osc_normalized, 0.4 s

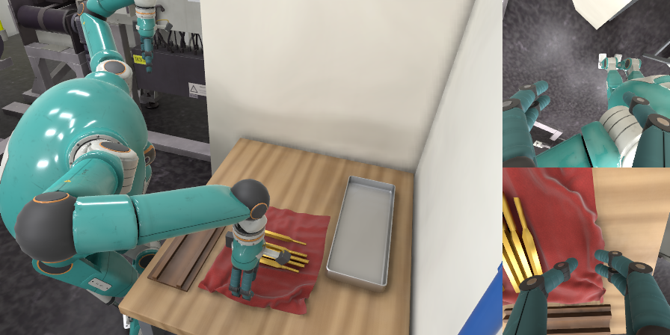R 335 -483 914, 0 0 -100, -59 -81 0, 24, tips 0 -21 146, 12 20 147, -12 20 147. L 197 328 1101, -10 -1 -99, -1 -100 1, 106, tips 0 62 145, 12 -61 146, -12 -61 146. Base. Camera 209 -950 1583, 21 77 -60, 97 -26 1

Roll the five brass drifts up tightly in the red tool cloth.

[0.007, 0.000, -0.100, 0.000, 0.000, 0.000, 0.56, 0.000, 0.000, 0.000, 0.000, 0.000, 0.000, 0.000, 0.000, 0.000, 0.000, 0.000, 0.000, 0.000, 0.000, 0.000, -0.70, 0.000, 0.000, 0.000, 0.000, 0.000, 0.000, 0.000, 0.000, 0.000, 0.000, 0.000, 0.000]
